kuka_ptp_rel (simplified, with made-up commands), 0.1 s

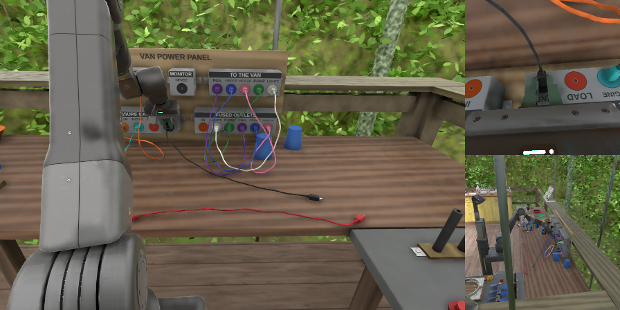R joints -10 45 72 -13 30 21, 758 30 110, 54 -2 -84, 3 100 0, 13. Torso joints 380. Base. Camera -136 -151 443, 89 -7 -46, -7 -100 2

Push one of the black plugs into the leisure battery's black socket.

GRIP(24.3)
